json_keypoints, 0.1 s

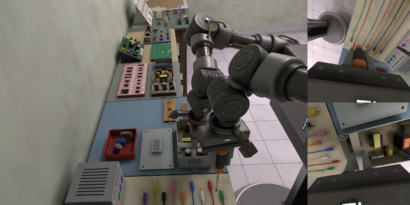R 465 -1 91, 9 0 -100, 2 -100 0, 19. L 419 223 272, 0 0 -100, 98 18 0, 29. Camera 528 615 782, 9 -79 -61, -99 -4 -10
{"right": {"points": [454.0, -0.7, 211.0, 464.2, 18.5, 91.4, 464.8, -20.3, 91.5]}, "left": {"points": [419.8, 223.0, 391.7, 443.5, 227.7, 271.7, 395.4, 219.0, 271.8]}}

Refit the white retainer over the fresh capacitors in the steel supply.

{"right": {"points": [454.4, -0.1, 210.4, 464.2, 9.7, 90.8, 464.4, -10.4, 90.8]}, "left": {"points": [419.8, 223.1, 391.9, 429.5, 225.4, 271.8, 409.6, 221.7, 271.9]}}
